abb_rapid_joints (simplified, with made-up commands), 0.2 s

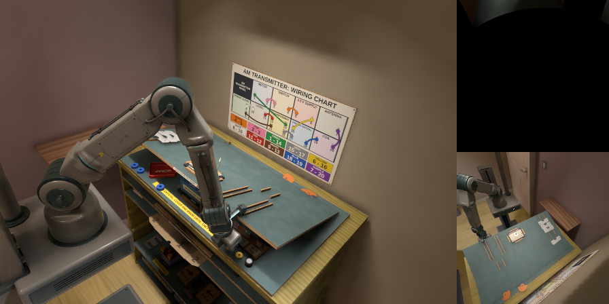R joints 33 45 -12 122 94 21 -133, 438 -276 849, 34 1 -94, 3 -100 0, 25. Torso joints 593. Base. Camera -74 -739 1700, 59 58 -56, 73 -68 7
MoveAbsJ [32.6,44.7,-11.6,122.2,94.5,21.2,-133.4], v10, fine, tool0;
g_MoveTo 24.9;
Set_torso [592.7];
Set_base [0.0,0.0,0.0];

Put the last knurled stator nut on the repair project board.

MoveAbsJ [32.5,44.7,-11.7,122.2,94.5,21.2,-133.4], v10, fine, tool0;
g_MoveTo 21.5;
